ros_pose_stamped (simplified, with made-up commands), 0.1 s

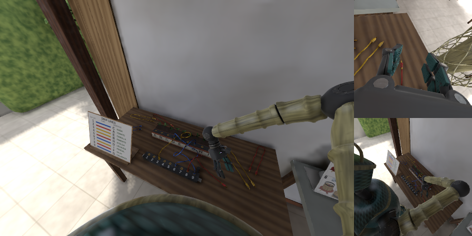R 514 -104 184, -45 -58 -68, -80 61 1, 60. Base. Head 23 42. Camera 128 33 863, 69 29 -67, 39 -92 0
pose: {position: {x: 0.5138, y: -0.1042, z: 0.1841}, orientation: {x: 0.408, y: -0.819, z: 0.175, w: 0.362}}
gripper: {position: 0.0598}
base: {forward: 0.0000, left: 0.0000, turn_left: 0.000}
head: {pan: 0.399, tilt: 0.727}

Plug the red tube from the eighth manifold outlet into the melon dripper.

pose: {position: {x: 0.5176, y: -0.1104, z: 0.1309}, orientation: {x: 0.445, y: -0.765, z: 0.231, w: 0.403}}
base: {forward: -0.0001, left: 0.0000, turn_left: 0.000}
